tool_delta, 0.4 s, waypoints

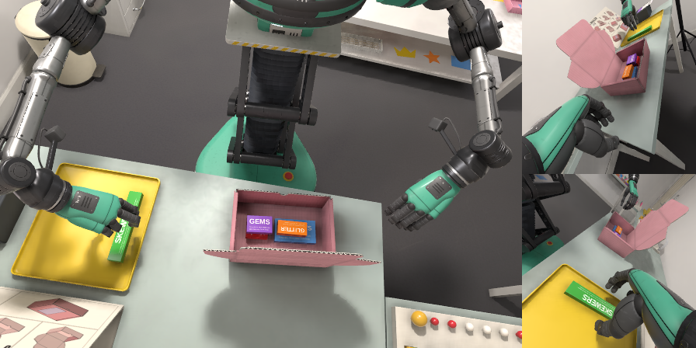R -246 693 209, -1 100 0, 99 1 -15, 61, tips 15 9 124, 24 85 125, 7 84 125, -10 41 66, -22 40 59. L 387 673 240, -11 99 -9, 80 14 59, 26, tips 15 -26 125, 21 -68 125, 4 -67 126, -12 -67 121, -27 -70 109. Base. Camera 1524, 9 90 42, 99 -10 0

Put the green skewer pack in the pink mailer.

R500503538500500500486t500506500i500493500m500494500r500500500l501500499 L500500500500500500501t500499500i500500500m500499500r500500500l500499500
